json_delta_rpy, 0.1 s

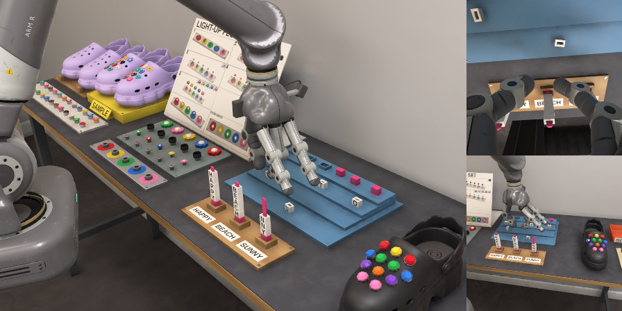R 545 83 110, -1 0 -100, 26 -96 0, 23, tips 0 -25 176, 30 123 159, 0 22 178, -30 125 157. Base. Camera 277 -920 666, 18 87 -45, 97 -23 -7

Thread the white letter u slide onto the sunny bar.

{"arm": {"position": {"x": 11.7, "y": -4.9, "z": -16.9}, "rotation": {"roll": 0.0, "pitch": 0.2, "yaw": -0.8}}}
